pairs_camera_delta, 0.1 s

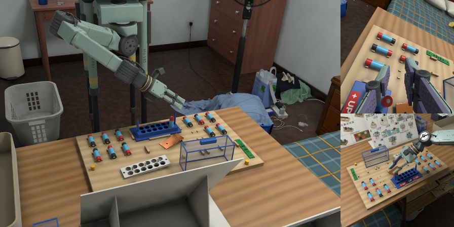R 27 -42 1381, 75 44 50, 52 9 -85, 23. Base. Camera 833, 4 -85 -53

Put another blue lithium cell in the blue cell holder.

position x=+33 y=+1 z=+4 rotation rx=-10.1 ry=-13.3 rz=+0.7 | base forward=+0 left=+0 turn_left=+0.0
